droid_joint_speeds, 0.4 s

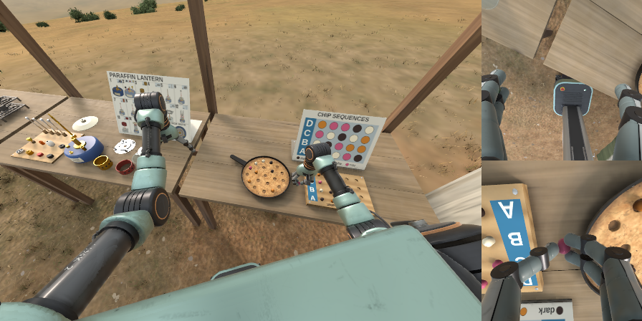R joints 6 28 91 28 -96 -66, 451 -402 86, 0 0 -100, 41 91 0, 6, tips 0 -12 144, 12 11 146, -12 11 146. L joints 48 -10 65 -7 -114 95, 628 151 267, 0 0 -100, 0 -100 0, 126, tips 0 75 145, 12 -74 147, -12 -74 147. Torso joints 859. Base. Camera 127 -19 793, 59 -14 -79, -23 -97 0

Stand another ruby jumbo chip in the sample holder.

[-0.46, 0.73, 0.04, 0.72, 0.44, 0.03, 1.00, 0.000, 0.000, 0.000, 0.000, 0.000, 0.000, 0.000, 0.000, 0.000, 0.00, 0.00, 0.00, 0.00, 0.00, 0.00, 0.00, 0.000, 0.000, 0.000, 0.000, 0.000, 0.000, 0.000, 0.000, 0.000, 0.000, 0.000, 0.000, 0.000]
